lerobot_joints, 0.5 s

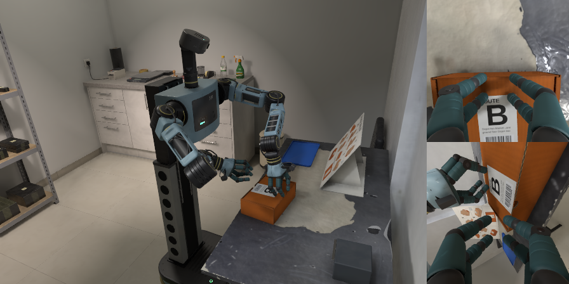R joints 62 24 -130 132 -30 -90 -60, 314 13 128, 80 44 -41, -47 3 -88, 17, tips 19 -17 131, 19 16 131, -19 16 131, -19 -16 131. L joints 80 14 -103 89 -115 71 -14, 480 -12 97, 25 -3 -97, -11 -99 0, 34, tips 18 25 131, 19 -25 131, -19 -24 131, -19 24 130. Torso joints 723. Base. Camera 852 -1106 856, -49 77 -41, 86 51 -7
{"right_j1.pos": 62.2, "right_j2.pos": 24.3, "right_j3.pos": -130.2, "right_j4.pos": 132.5, "right_j5.pos": -30.5, "right_j6.pos": -90.2, "right_j7.pos": -60.0, "right_grip.pos": 15, "right_thumb_x.pos": 18.8, "right_thumb_y.pos": -16.8, "right_thumb_z.pos": 130.6, "right_index_x.pos": 18.6, "right_index_y.pos": 16.0, "right_index_z.pos": 130.7, "right_middle_x.pos": -18.6, "right_middle_y.pos": 16.5, "right_middle_z.pos": 130.7, "right_ring_x.pos": -18.6, "right_ring_y.pos": -16.4, "right_ring_z.pos": 130.9, "left_j1.pos": 79.5, "left_j2.pos": 13.7, "left_j3.pos": -102.9, "left_j4.pos": 89.3, "left_j5.pos": -115.2, "left_j6.pos": 70.7, "left_j7.pos": -13.5, "left_grip.pos": 31, "left_thumb_x.pos": 18.4, "left_thumb_y.pos": 25.5, "left_thumb_z.pos": 131.4, "left_index_x.pos": 18.6, "left_index_y.pos": -25.1, "left_index_z.pos": 131.5, "left_middle_x.pos": -18.6, "left_middle_y.pos": -24.4, "left_middle_z.pos": 130.7, "left_ring_x.pos": -18.6, "left_ring_y.pos": 24.0, "left_ring_z.pos": 130.4, "t1.pos": 722.7, "forward.pos": 0.0, "left.pos": 0.0, "turn_left.pos": 0.0}

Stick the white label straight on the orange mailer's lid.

{"right_j1.pos": 62.2, "right_j2.pos": 24.2, "right_j3.pos": -130.2, "right_j4.pos": 132.6, "right_j5.pos": -30.6, "right_j6.pos": -90.5, "right_j7.pos": -60.1, "right_grip.pos": 93, "right_thumb_x.pos": 18.8, "right_thumb_y.pos": -65.1, "right_thumb_z.pos": 131.1, "right_index_x.pos": 18.6, "right_index_y.pos": 64.7, "right_index_z.pos": 131.2, "right_middle_x.pos": -18.6, "right_middle_y.pos": 65.1, "right_middle_z.pos": 131.2, "right_ring_x.pos": -18.6, "right_ring_y.pos": -65.0, "right_ring_z.pos": 131.3, "left_j1.pos": 78.0, "left_j2.pos": 17.2, "left_j3.pos": -96.4, "left_j4.pos": 82.4, "left_j5.pos": -103.6, "left_j6.pos": 66.1, "left_j7.pos": -27.6, "left_grip.pos": 31, "left_thumb_x.pos": 18.4, "left_thumb_y.pos": 25.5, "left_thumb_z.pos": 131.4, "left_index_x.pos": 18.6, "left_index_y.pos": -25.2, "left_index_z.pos": 131.4, "left_middle_x.pos": -18.6, "left_middle_y.pos": -26.3, "left_middle_z.pos": 131.8, "left_ring_x.pos": -18.6, "left_ring_y.pos": 25.9, "left_ring_z.pos": 131.6, "t1.pos": 722.5, "forward.pos": 0.1, "left.pos": 0.0, "turn_left.pos": 0.0}
